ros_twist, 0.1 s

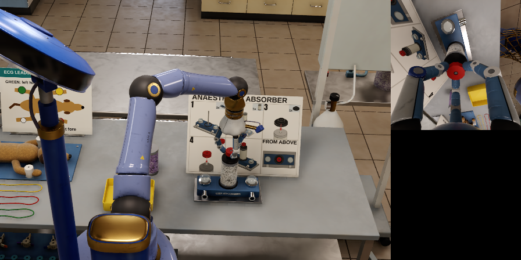R 470 -296 190, 0 0 -100, -67 74 0, 31, tips 0 -24 146, 21 12 146, -20 11 146. Base. Camera -1065 -146 1391, 81 -1 -59, 1 -100 3

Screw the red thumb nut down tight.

twist: {linear: {x: 0.000, y: 0.000, z: 0.000}, angular: {x: 0.00, y: 0.00, z: 0.99}}
gripper: {position: 0.033}
thumb: {thumb_x: 0.000, thumb_y: -0.014, thumb_z: -0.001}
index: {index_x: 0.015, index_y: 0.016, index_z: -0.003}
middle: {middle_x: -0.015, middle_y: 0.014, middle_z: -0.002}
cmd_vel: {linear: {x: 0.000, y: 0.000}, angular: {z: 0.00}}
